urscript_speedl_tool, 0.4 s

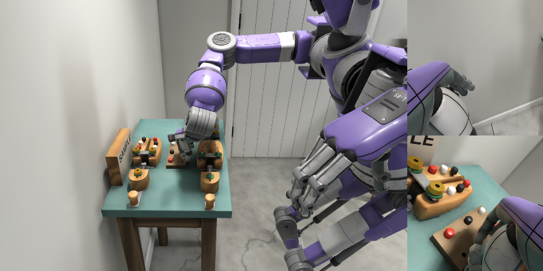R -64 543 751, -2 100 5, -37 -6 93, 3, tips 18 33 106, 18 59 108, 7 44 68, -10 40 60. L 172 241 266, 0 100 0, 99 0 17, 96, tips 15 12 123, 21 -106 124, 4 -106 125, -13 -107 122. Base. Camera 573, 0 52 85, 100 0 0

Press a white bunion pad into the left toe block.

speedl(in_tool([-0.142, 0.043, -0.050, 0.00, 0.00, 0.00]), a=5) # right
rq_move(254) # right
set_thumb([0.000, 0.000, 0.000]) # right
set_index([0.000, 0.000, 0.000]) # right
set_middle([0.000, 0.000, -0.007]) # right
set_ring([0.000, 0.003, -0.007]) # right
speedl(in_tool([0.000, 0.000, 0.000, 0.00, 0.00, 0.00]), a=5) # left
rq_move(0) # left
set_thumb([0.000, 0.000, 0.000]) # left
set_index([0.000, 0.000, 0.000]) # left
set_middle([0.000, 0.000, 0.000]) # left
set_ring([0.000, 0.000, 0.000]) # left
set_base([0.000, 0.000, 0.000])
